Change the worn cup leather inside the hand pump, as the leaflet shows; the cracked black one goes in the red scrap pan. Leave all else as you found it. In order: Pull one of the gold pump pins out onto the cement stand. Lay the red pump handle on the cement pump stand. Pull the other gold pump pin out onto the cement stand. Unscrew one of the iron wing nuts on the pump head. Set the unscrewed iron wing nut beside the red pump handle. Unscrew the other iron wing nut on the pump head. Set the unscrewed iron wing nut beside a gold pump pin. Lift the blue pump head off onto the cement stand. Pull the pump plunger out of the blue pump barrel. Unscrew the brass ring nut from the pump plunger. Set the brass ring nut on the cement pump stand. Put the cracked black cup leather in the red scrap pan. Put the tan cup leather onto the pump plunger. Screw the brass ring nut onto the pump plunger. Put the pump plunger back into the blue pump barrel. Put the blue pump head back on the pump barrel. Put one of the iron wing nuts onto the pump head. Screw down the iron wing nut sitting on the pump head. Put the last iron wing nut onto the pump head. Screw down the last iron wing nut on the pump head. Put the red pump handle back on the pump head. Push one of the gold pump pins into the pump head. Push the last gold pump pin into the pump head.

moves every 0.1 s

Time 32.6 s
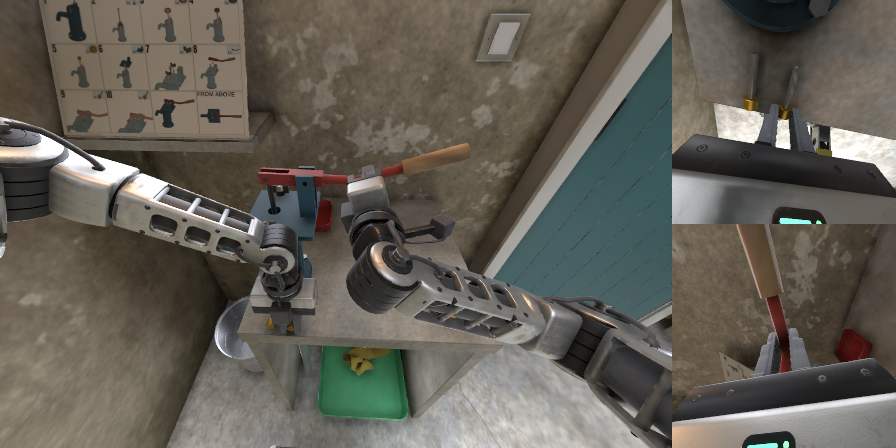C541 R515553344505500600532595498015e580577282 L477621306499599489600500497016e417528303 E503541

hold
hold
hold
L500500500500500500516
hold
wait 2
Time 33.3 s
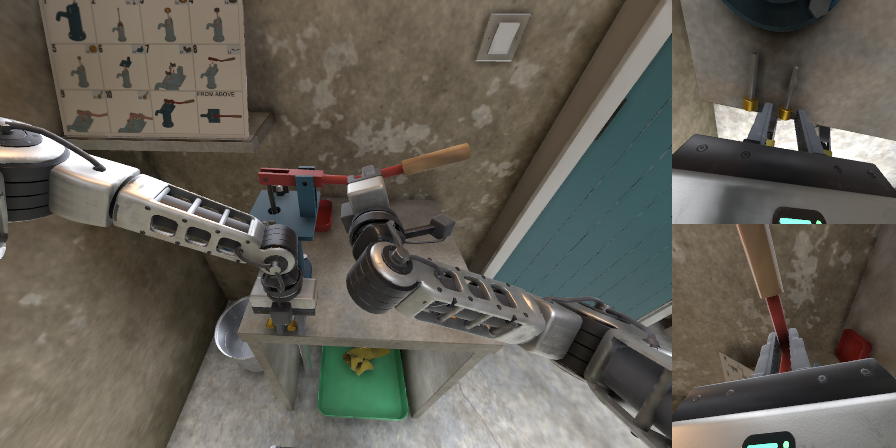C541 R515553344505500600532595498015e580577282 L478622306499599490600500497032e417528303 E503541

hold
hold
hold
R500489500e499493505 L500488500
R503479500500500500500e499488509 L500474500
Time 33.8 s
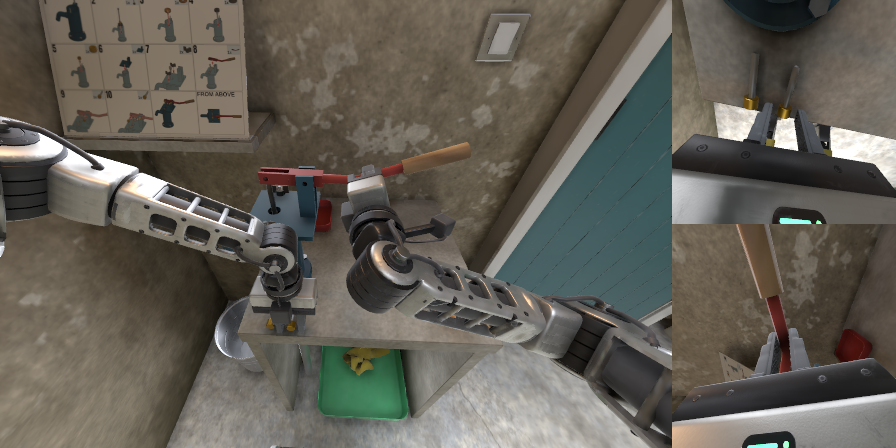C541 R515551344505500600532595498015e580576283 L478620306499599490600500497032e417527303 E503541

R516477502495501501500 L500461500
R531483505490501502500 L500453500
R545489507487502502500 L500448500
R550497507485502502500 L500448500e491470489
R544506505483502502500 L500448500
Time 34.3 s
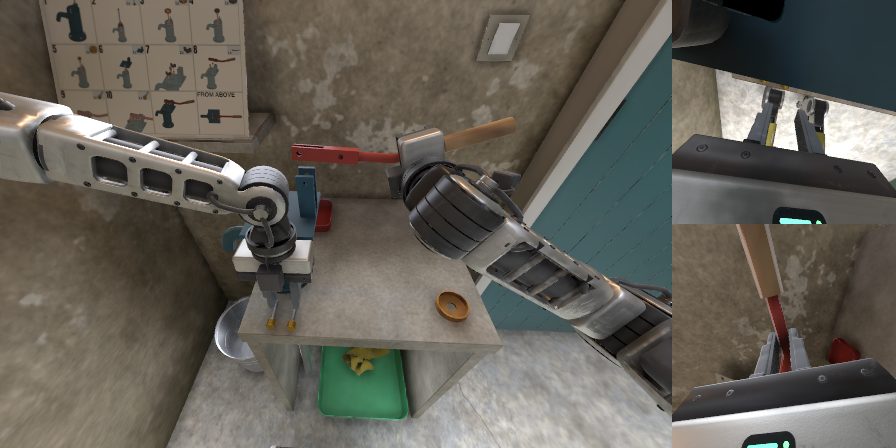C541 R530544346506517598529594482015e591569282 L477597306500599490600500497032e412513298 E503541

R535514502482503502500 L500448500
R520524499482503502500 L500448500
R507533497482502503500 L500448501
R501538496482502503500 L498449506e498479489
R499538495482502502500 L496452514e500481490
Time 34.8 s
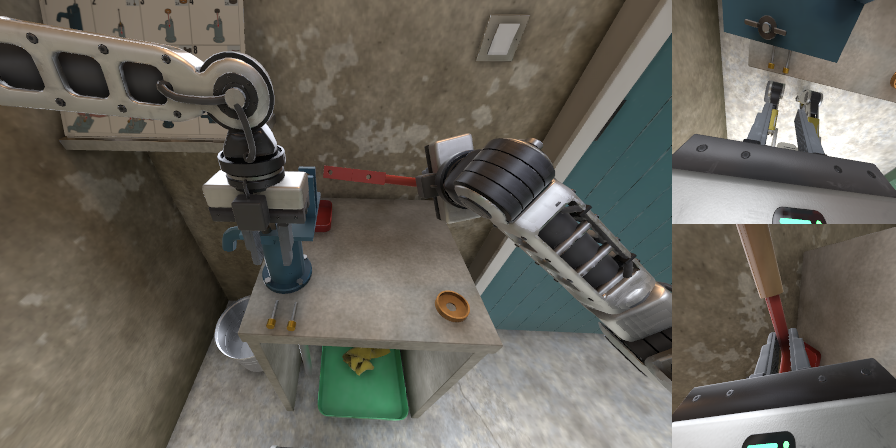C541 R543557346508550586524583449015e595570279 L477568307500599490600500497032e409501292 E503541

R499537494482502502500 L493459526e503488495
R499537494482502503500 L491468537e506494501
R499537494482502503500 L489477544e510498505
R499537493482502502500 L488483547e513501508
R499536493482502502500 L489487550e518503511
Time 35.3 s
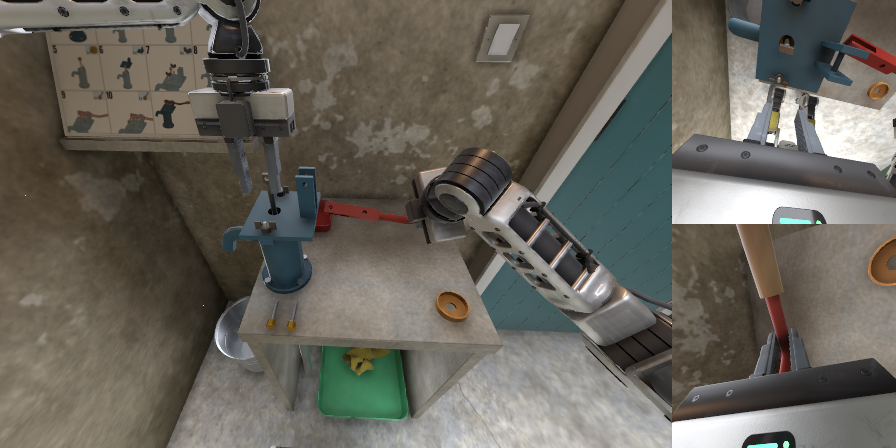C541 R543578343508578563518561423015e591574279 L473549325500599489600500497032e413498292 E503541

R498536493482501503500 L492490551e524504514
R499536493482501503500 L496497552e532507517
R499535493482502502500 L500505550502500500516e535510518
R499535493482502502500e498499503 L501524538505500500500
R499534493483502503500e501495504 L501540524507500500500
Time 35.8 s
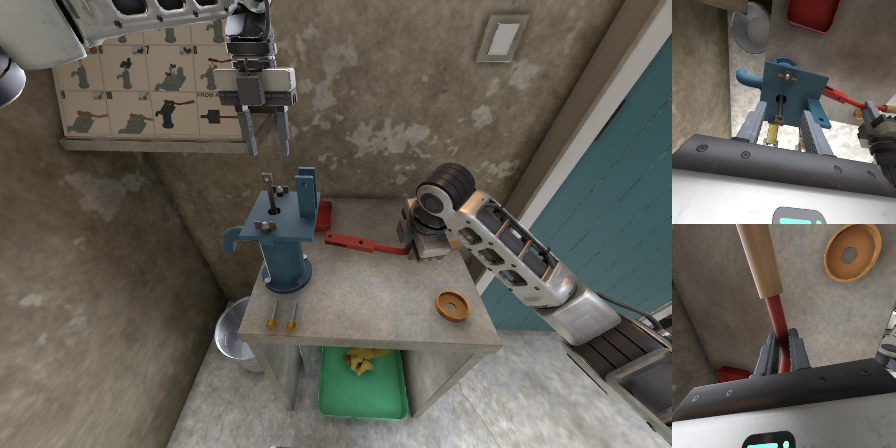C541 R542601339504596528512527404015e588577278 L470549354500600492600499497048e427503300 E503541

R499533493483502503500e500494505 L500541513507500500500
R498532493483501502500e496496506 L500533507506500500500
R499529495487501501500 L500518503
R499526497492501501500
R500521498 L501500499501500500500
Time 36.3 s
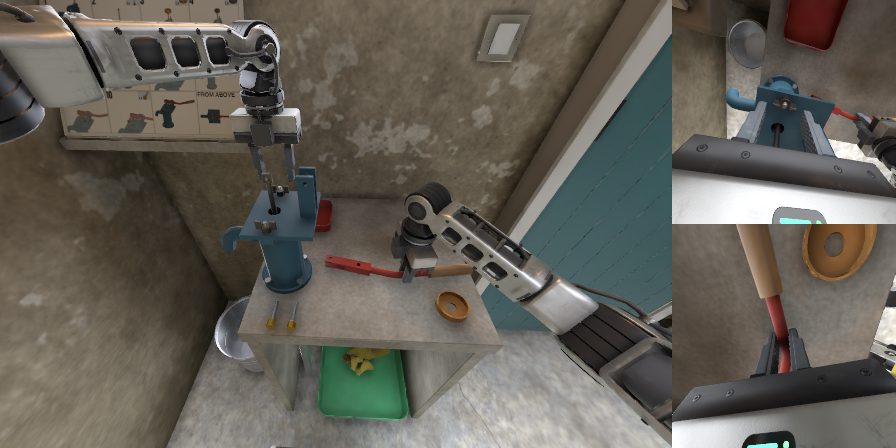C541 R541618336501600501509501400015e585577280 L470563358500600499600500497048e425508302 E503541

R500515499
R500508500500500500500
hold
hold
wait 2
R500504500500500500529
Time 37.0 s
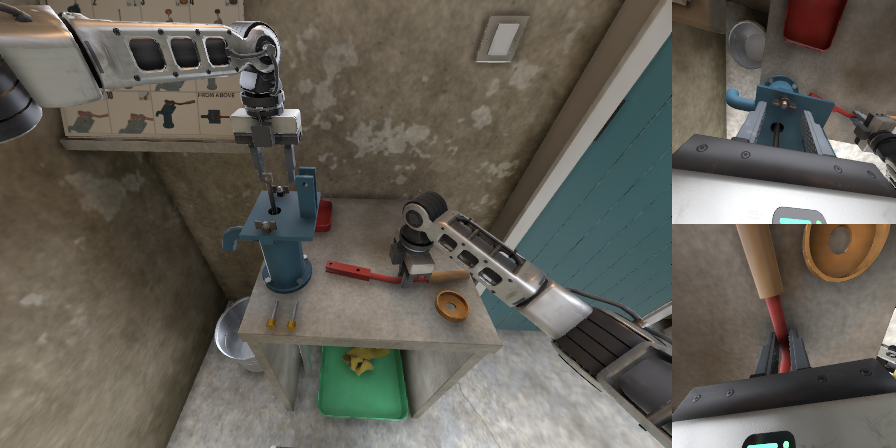C541 R541622336501600500509500400015e585578280 L470563358500600500600500497048e425508302 E503541

hold
hold
R500500500
hold
hold
R500492500 L500507500500501500500
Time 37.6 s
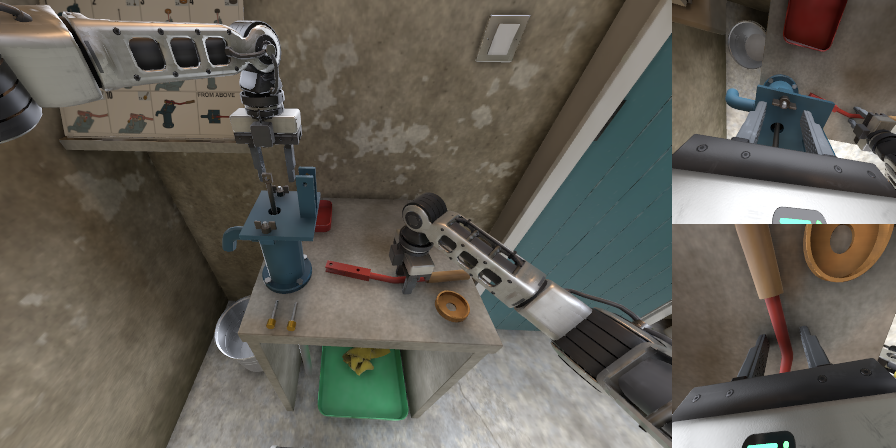C541 R541623336501600500509500400044e585578279 L470564358500600500600500496048e424508302 E503541

R500485500 L500513501500502500500
R501483500 L500515501500503500500
R501485500 L500514500
R500490500 L500508500500501500500
L500503500
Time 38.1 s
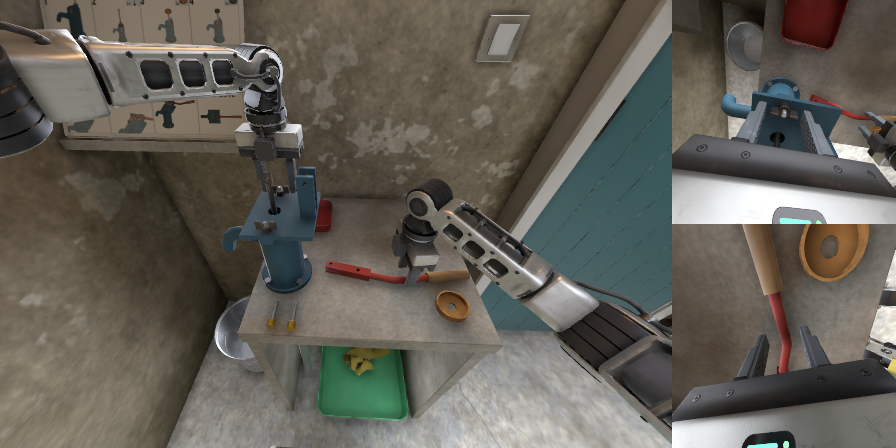C541 R542615336501600500509500400044e585576281 L470570358500600500600500493048e424511302 E503541

hold
L500500500500500500460
L500500500500500500460
L500500500500500500463
hold
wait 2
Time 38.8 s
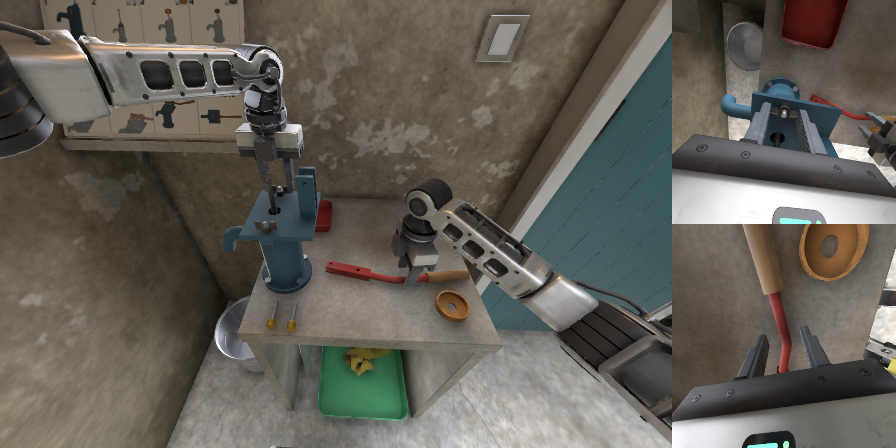C541 R542615336501600500509500400044e585576281 L470570358500600500600500493037e424511302 E503541

L500500500500481500500
L500500500500462500500
L500500500500455500500
L500500500500458500500e503493499
L500500500500474500500
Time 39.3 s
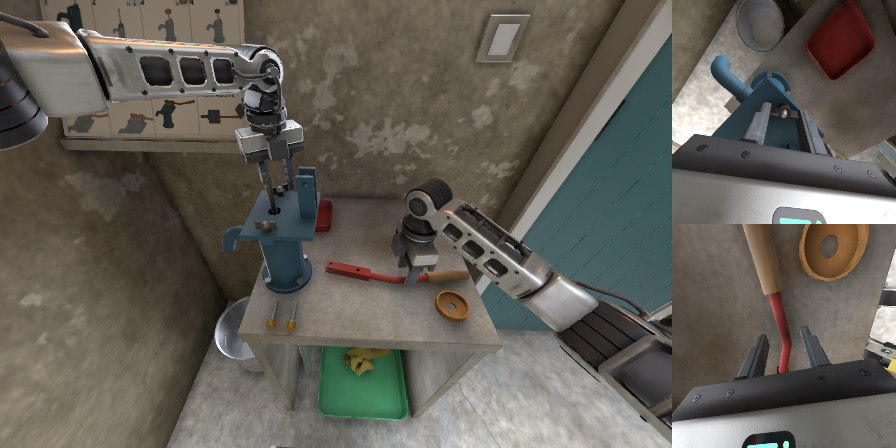C541 R541615336501600500509500400044e585576281 L470570358500600500586500551037e425509302 E503541

hold
hold
hold
R502495500500504500500 L500500500500500500511
R503490500500508500500e505493503 L500500499
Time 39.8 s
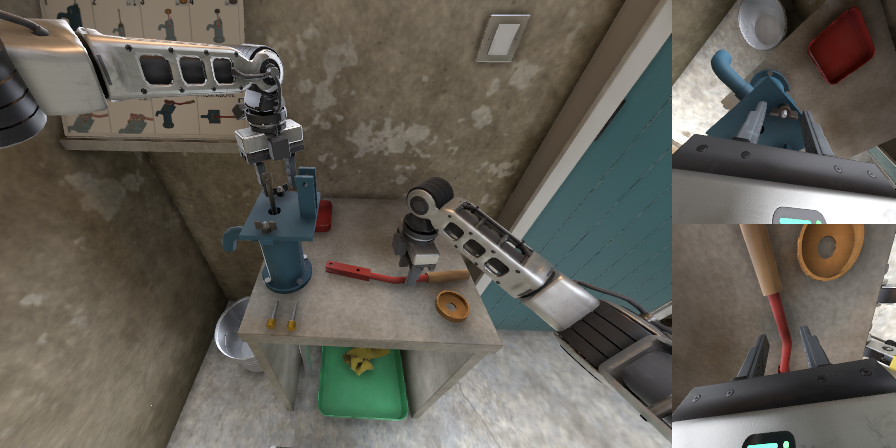C541 R542615336501600500507500400044e585576281 L470570358500600500581500558048e425509302 E503541

R504484500500513500500e510486505 L503498494500503500500
R506480500500517501500e513482506 L505496489500505500500
R507477500500518501500e513480506 L499497489500504500500
R506477500500518500500e513479506 L490499492
R506477499500518500500e512478506 L488500504
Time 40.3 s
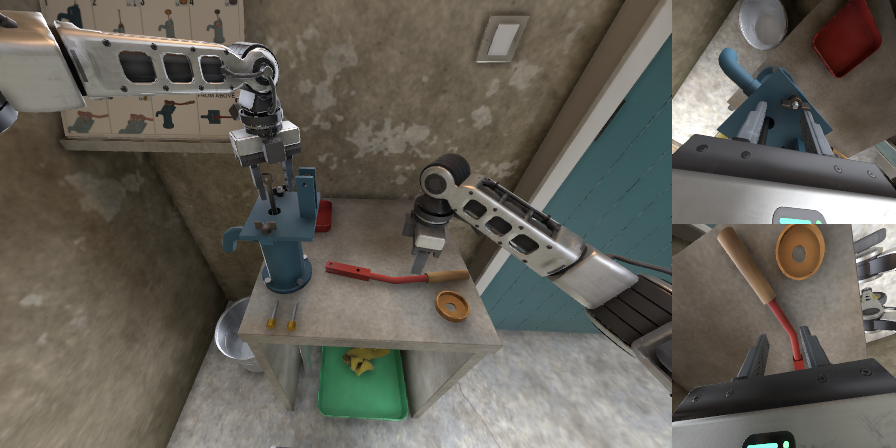C541 R545602336501600500473500404044e592566284 L469569354500600500584500554048e421507300 E503541

R506477499500519500500e512477505 L489500514
R507477500500519500500e511476505 L487500517500501500500
R506478501499519500500e511475504 L482501513
R506477500499518501500e510475503 L482500503
R507477500500518501500e511475501 L485500494500501501500
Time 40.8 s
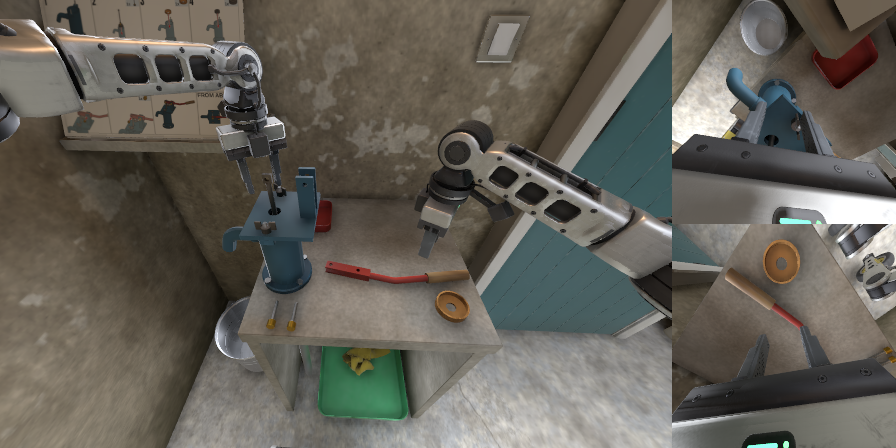C541 R549590335500600500441500420044e598553286 L461569358501600500585500552048e420509300 E503541

R506477499500519500500e509476501 L490500486
R505478499500519500500e507476501 L497500481
R505479500500518500500e507476500 L506499480500501500500
R505481500500518500500e504484500 L513499482
R504483499500519500500e504484499 L517499488499502500500
